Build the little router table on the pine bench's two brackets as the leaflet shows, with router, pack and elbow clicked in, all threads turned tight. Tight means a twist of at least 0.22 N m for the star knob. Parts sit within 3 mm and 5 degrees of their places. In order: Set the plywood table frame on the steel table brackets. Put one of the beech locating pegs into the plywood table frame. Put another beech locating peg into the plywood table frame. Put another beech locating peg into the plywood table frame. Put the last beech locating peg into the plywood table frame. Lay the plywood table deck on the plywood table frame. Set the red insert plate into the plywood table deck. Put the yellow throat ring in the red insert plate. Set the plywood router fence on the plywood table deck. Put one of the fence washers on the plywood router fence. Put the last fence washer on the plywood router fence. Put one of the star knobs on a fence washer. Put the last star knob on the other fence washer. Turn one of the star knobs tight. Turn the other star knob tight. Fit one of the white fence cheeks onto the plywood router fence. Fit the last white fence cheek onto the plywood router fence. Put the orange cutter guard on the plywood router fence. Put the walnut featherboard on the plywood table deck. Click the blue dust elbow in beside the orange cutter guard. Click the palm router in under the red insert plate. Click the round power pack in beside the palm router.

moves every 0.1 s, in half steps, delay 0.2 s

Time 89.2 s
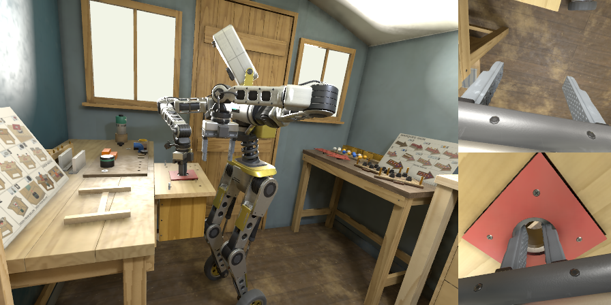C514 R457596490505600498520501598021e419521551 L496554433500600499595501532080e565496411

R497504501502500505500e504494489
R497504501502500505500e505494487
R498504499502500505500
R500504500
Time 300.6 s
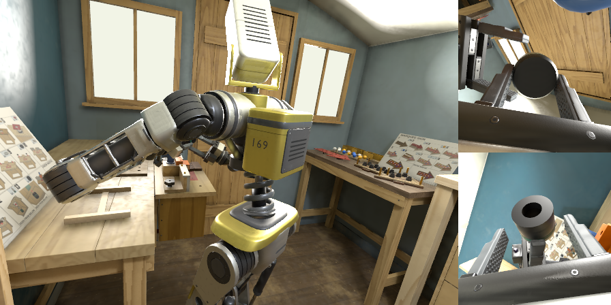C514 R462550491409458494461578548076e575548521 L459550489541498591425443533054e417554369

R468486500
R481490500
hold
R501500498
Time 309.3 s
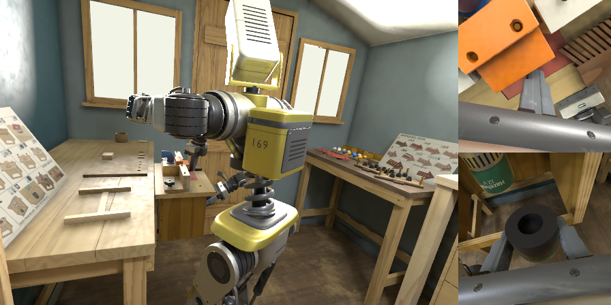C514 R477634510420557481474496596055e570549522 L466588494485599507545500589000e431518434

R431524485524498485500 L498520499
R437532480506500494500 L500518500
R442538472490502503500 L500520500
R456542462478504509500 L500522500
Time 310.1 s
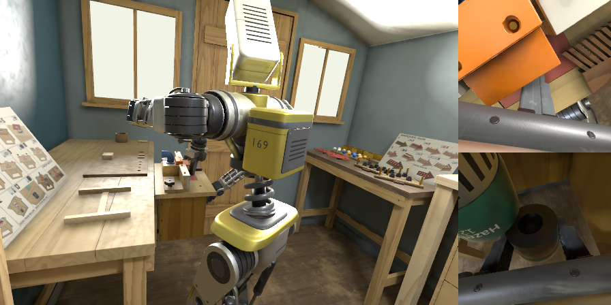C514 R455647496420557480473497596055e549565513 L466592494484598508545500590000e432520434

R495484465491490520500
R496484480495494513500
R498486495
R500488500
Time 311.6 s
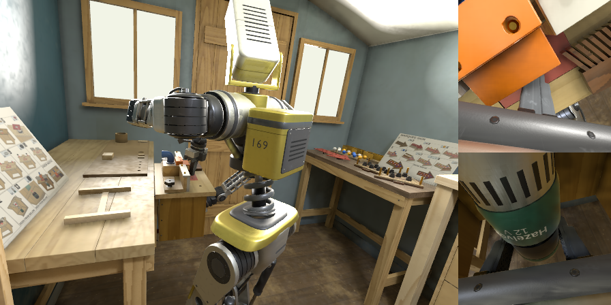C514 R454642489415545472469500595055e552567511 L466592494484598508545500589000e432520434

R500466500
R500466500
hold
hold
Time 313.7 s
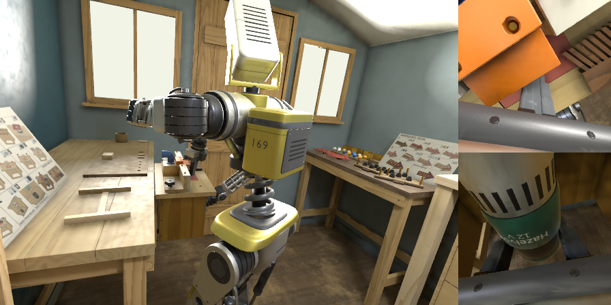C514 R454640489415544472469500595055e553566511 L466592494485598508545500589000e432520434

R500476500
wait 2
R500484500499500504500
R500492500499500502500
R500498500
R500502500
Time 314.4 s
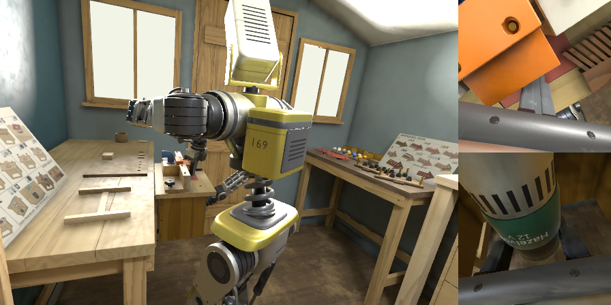C514 R454640489415544471468500595055e553566511 L466592494484598508545500589000e432520434

hold
R500502500500500500500
hold
hold
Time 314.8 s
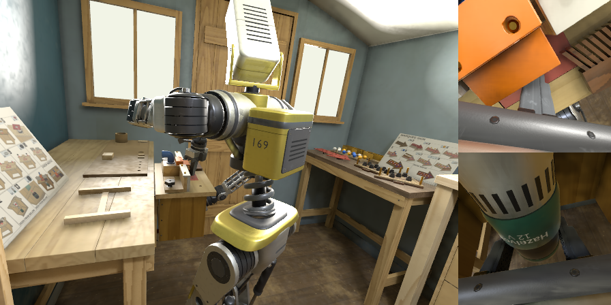C514 R454640489414543471468500595055e553566511 L466592494484598508545500589000e432520434

R494498498 L494514500
R491492497 L490508499500500500500
hold
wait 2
R488490498 L490508499
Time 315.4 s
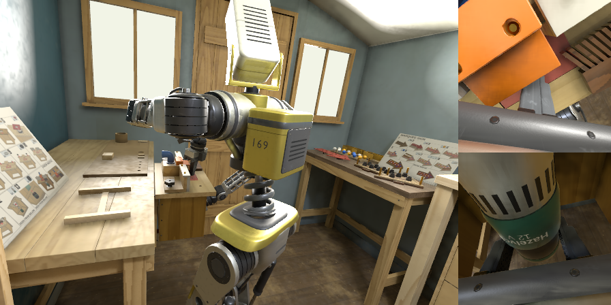C514 R454640489415544472469500595055e553566511 L466592494485598509545499589000e431520434

R486490497 L488508498
L488508498
hold
hold
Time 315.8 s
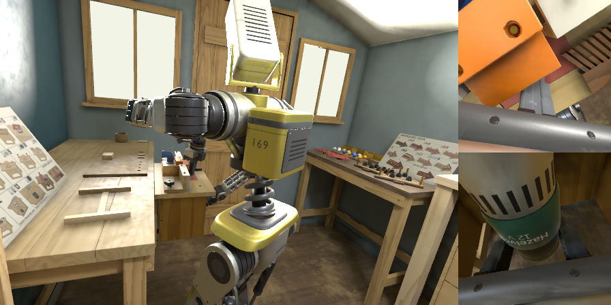C514 R454640489415544472469500595055e553566511 L465592494485598509545499589000e431520434

hold
R494494498 L496506501
R499498497 L500504500500500500500
R501500498
R501502498
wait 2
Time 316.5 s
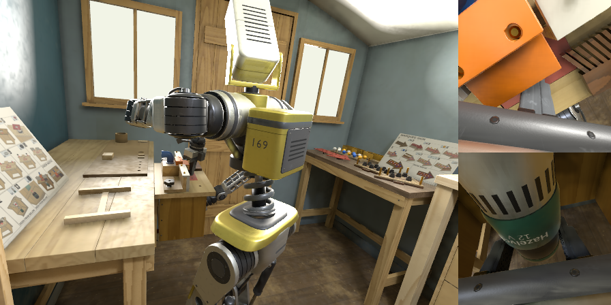C514 R454640489415544472469500595055e553566511 L465592494485598509545499589000e431520433

L500480500e499482502
R501500498500500500518 L502454501
L506430502
L512420502
L518414504
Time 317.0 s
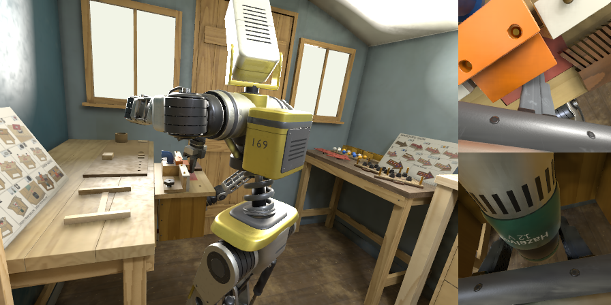C514 R454640489415544472469500595073e553566511 L466585494485598509545499589000e430515434

R499500502 L523414506500500500540e512454508
L529422508500500500540e518454510
R502498501 L530432510500500500540
R521490507 L526444511500500500520
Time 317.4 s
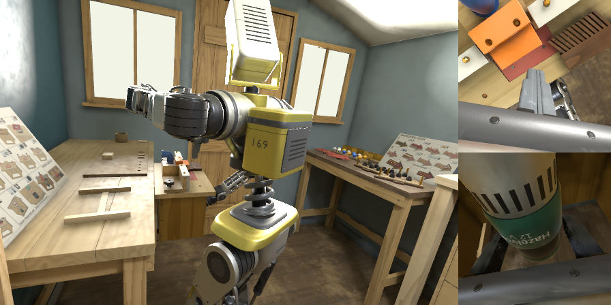C514 R454640489415543472469500595073e553566511 L470567495485598509545499589028e433506435

R543478517 L518456508
R562470521 L509476503
R572462525 L504492501
R576460526 L500500500
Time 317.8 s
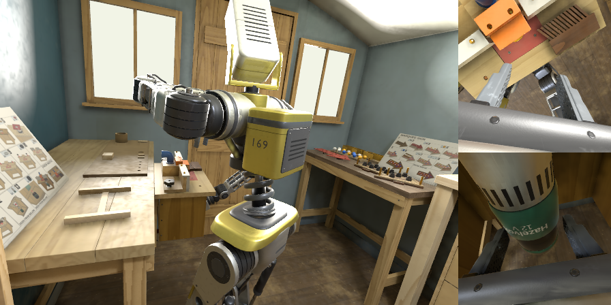C514 R460637491415544472469500595073e561562514 L475556497485598509545499589060e436501437

R578460525
R574460523
R566464523
R553472518
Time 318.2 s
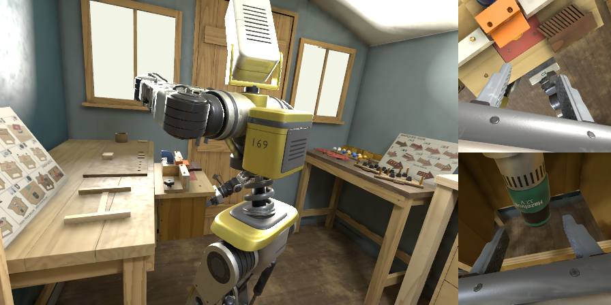C514 R477628497415544472469500595073e576551518 L475555497485598509545499589060e436501437

R540480514
R523488506
hold
hold
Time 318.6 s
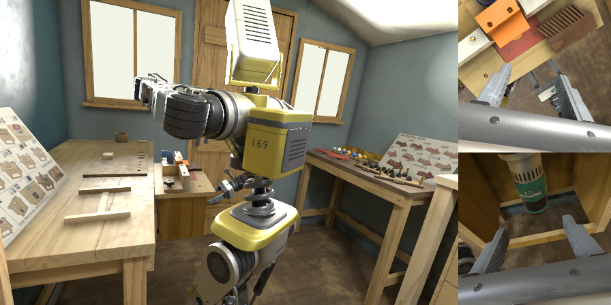C514 R488623500415544472469500595073e583544519 L475555497485598509545499589060e436501437

hold
hold
hold
hold
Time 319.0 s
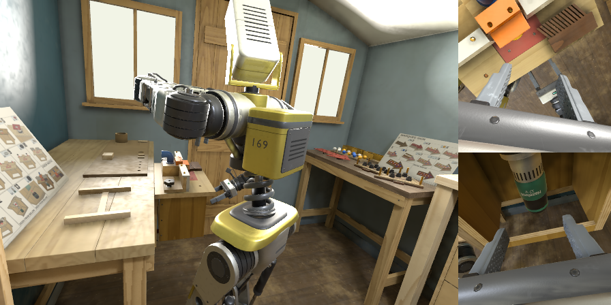C514 R488622500415544472469500595073e583544519 L475555497485598509545499589060e436501437

hold
hold
hold
hold
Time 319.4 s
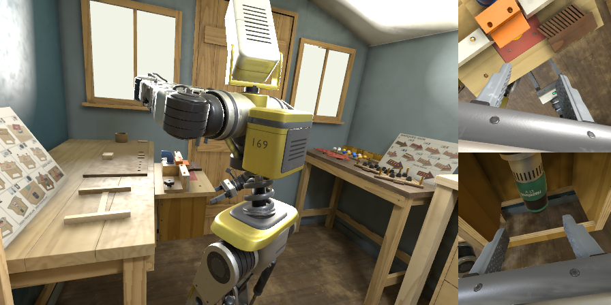C514 R488622500415544472469500595073e583544519 L475555497485598509545499589060e436501437

done
